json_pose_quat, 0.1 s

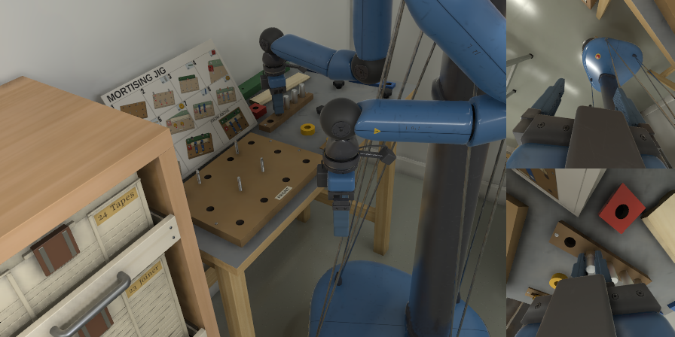R 338 -374 845, 0 0 -100, 27 -96 0, 19. L 139 216 925, 0 0 -100, 0 -100 0, 94. Base. Camera 137 976 1596, 18 -79 -58, -98 -15 -11
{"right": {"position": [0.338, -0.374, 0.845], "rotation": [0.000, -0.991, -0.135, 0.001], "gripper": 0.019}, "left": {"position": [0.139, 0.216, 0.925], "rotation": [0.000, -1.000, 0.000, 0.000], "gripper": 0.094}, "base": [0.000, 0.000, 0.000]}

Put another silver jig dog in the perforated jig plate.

{"right": {"position": [0.338, -0.374, 0.855], "gripper": 0.010}}
